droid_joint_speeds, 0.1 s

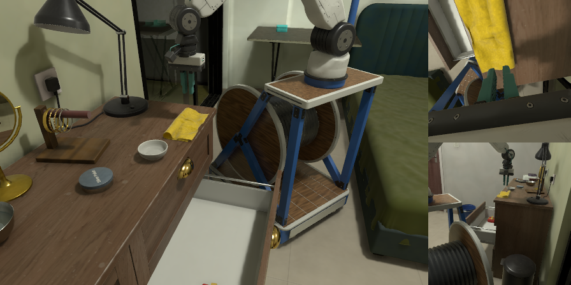R joints 97 33 94 0 53 -47, 160 -665 545, 0 0 -100, -76 -65 0, 13. Camera 1008 -1122 912, -71 47 -52, 56 83 0

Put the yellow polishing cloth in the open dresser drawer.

[0.01, 0.08, 0.22, 0.01, -0.31, -0.10, 0.69]
